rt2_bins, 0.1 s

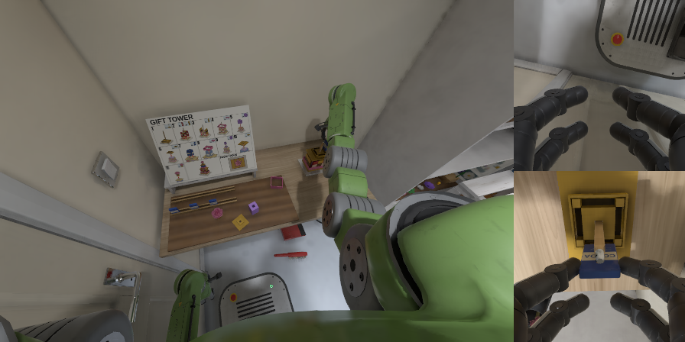R 619 -519 1031, 1 -19 -98, 100 0 1, 30, tips 18 -22 147, 18 24 147, -18 18 145, -18 -18 145. L 195 190 691, 0 0 -100, -98 -20 0, 21, tips 18 18 146, 18 -18 147, -18 -18 147, -18 18 147. Base. Head -14 53. Camera 104 -19 1623, 58 -14 -80, -24 -97 0

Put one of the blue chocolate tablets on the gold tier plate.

0 128 128 127 128 128 128 224 128 127 129 128 130 129 128 131 129 128 126 128 128 128 128 128 128 128 213 128 128 128 128 128 128 128 128 128 128 128 128 128 128 128 128 128
